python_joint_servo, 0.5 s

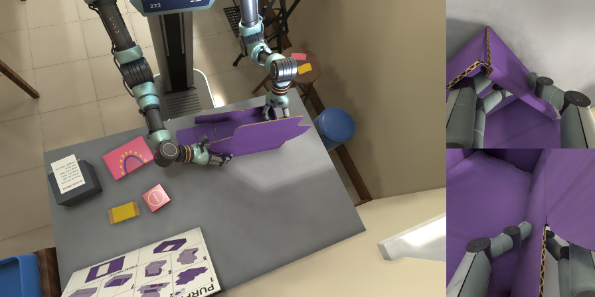R joints 35 -9 56 57 -82 -20, 608 55 37, 7 90 -43, 91 12 40, 0, tips 0 6 138, 12 26 147, -12 15 147. L joints 14 11 114 10 -105 -127, 533 284 49, 39 2 -92, 61 75 27, 11, tips 0 15 145, 12 -19 147, -12 -5 141. Torso joints 627. Base. Camera 850 -123 895, -28 19 -94, 29 95 11
right.servo_j([0.619, -0.156, 0.978, 0.996, -1.438, -0.354])
right.gripper.move(0.000)
right.move_thumb(0.000, 0.006, 0.138)
right.move_index(0.012, 0.026, 0.147)
right.move_middle(-0.012, 0.015, 0.147)
left.servo_j([0.242, 0.188, 1.985, 0.172, -1.825, -2.224])
left.gripper.move(0.011)
left.move_thumb(0.000, 0.015, 0.145)
left.move_index(0.012, -0.019, 0.147)
left.move_middle(-0.012, -0.005, 0.141)
torso.move(0.627)
base.move(0.000, 0.000, 0.000)

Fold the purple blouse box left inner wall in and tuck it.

right.servo_j([0.624, -0.156, 0.929, 0.986, -1.441, -0.368])
right.move_thumb(0.000, 0.020, 0.128)
right.move_index(0.012, -0.002, 0.137)
right.move_middle(-0.012, -0.011, 0.135)
left.servo_j([0.237, 0.167, 1.989, 0.145, -1.787, -2.509])
left.gripper.move(0.019)
left.move_thumb(0.000, 0.020, 0.144)
left.move_index(0.012, -0.024, 0.146)
left.move_middle(-0.012, -0.018, 0.144)
torso.move(0.626)
